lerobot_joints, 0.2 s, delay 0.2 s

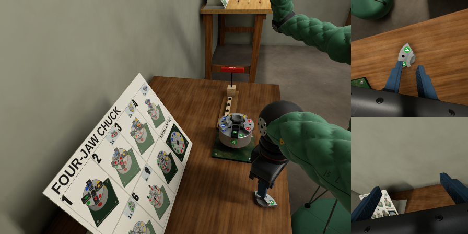R joints 55 76 4 130 -102 82 57, 553 -456 1308, 94 16 -30, 4 -93 -37, 110. L joints 124 50 -118 135 104 -74 35, 533 166 888, 0 0 -100, 68 73 0, 26. Torso joints 480. Camera 711 543 1416, 6 -79 -61, -100 -2 -8
{"right_j1.pos": 55.1, "right_j2.pos": 76.0, "right_j3.pos": 3.8, "right_j4.pos": 130.4, "right_j5.pos": -102.2, "right_j6.pos": 82.2, "right_j7.pos": 57.2, "right_grip.pos": 100, "left_j1.pos": 124.2, "left_j2.pos": 49.6, "left_j3.pos": -118.4, "left_j4.pos": 135.1, "left_j5.pos": 104.5, "left_j6.pos": -74.1, "left_j7.pos": 35.1, "left_grip.pos": 24, "t1.pos": 479.7}

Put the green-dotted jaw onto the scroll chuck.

{"right_j1.pos": 55.1, "right_j2.pos": 76.0, "right_j3.pos": 3.7, "right_j4.pos": 130.5, "right_j5.pos": -102.2, "right_j6.pos": 82.2, "right_j7.pos": 57.3, "right_grip.pos": 100, "left_j1.pos": 123.8, "left_j2.pos": 49.7, "left_j3.pos": -118.5, "left_j4.pos": 135.3, "left_j5.pos": 103.9, "left_j6.pos": -74.0, "left_j7.pos": 33.8, "left_grip.pos": 24, "t1.pos": 480.1}
